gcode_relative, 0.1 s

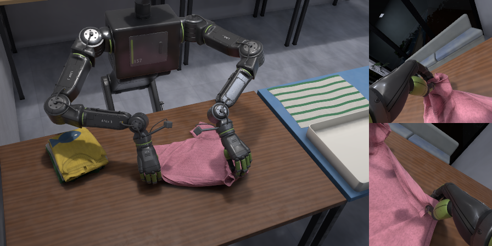R 538 -106 28, -4 16 -99, 99 -9 -5, 1, tips 16 42 122, 21 58 125, 4 57 124, -13 54 121, -27 56 109. L 671 146 103, 32 6 -95, -93 -16 -32, 1, tips 16 -42 123, 21 -58 125, 5 -57 125, -12 -53 122, -28 -55 109. Base. Camera 1398 -394 1138, -67 30 -68, 36 93 6

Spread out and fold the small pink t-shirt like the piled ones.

T1 G91 G1 X0.0 Y0.0 Z0.0 A0.0 B0.0 C0.0 S0.4
T2 G91 G1 X-10.5 Y0.1 Z3.4 A0.0 B-1.1 C-0.7 S0.0
